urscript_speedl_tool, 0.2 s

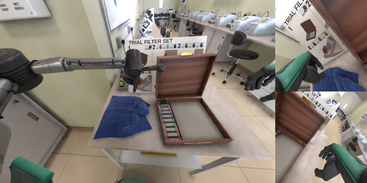R 404 244 235, 0 100 1, 4 -1 100, 40, tips 15 19 124, 21 74 125, 4 74 125, -12 75 122, -28 77 109. L -37 324 381, -13 99 -1, 7 0 -100, 2, tips 14 -34 125, 16 -59 125, 6 -43 74, -10 -40 66, -21 -39 59. Base. Head 17 31. Camera 424, -4 67 74, 100 6 0

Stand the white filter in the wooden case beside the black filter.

speedl(in_tool([0.000, 0.000, 0.000, 0.00, 0.00, 0.00]), a=5) # right
rq_move(148) # right
set_thumb([0.000, 0.000, 0.000]) # right
set_index([0.000, 0.000, 0.000]) # right
set_middle([0.000, 0.000, 0.000]) # right
set_ring([0.000, 0.000, 0.000]) # right
set_little([0.000, 0.000, 0.000]) # right
speedl(in_tool([-0.132, -0.187, 0.013, 0.00, 0.10, -0.04]), a=5) # left
rq_move(250) # left
set_thumb([0.000, 0.000, 0.000]) # left
set_index([0.000, 0.000, 0.000]) # left
set_middle([0.000, 0.000, 0.000]) # left
set_ring([0.000, 0.000, 0.000]) # left
set_little([0.000, 0.000, 0.000]) # left
set_base([0.000, 0.000, 0.00])
set_head([0.00, 0.00])
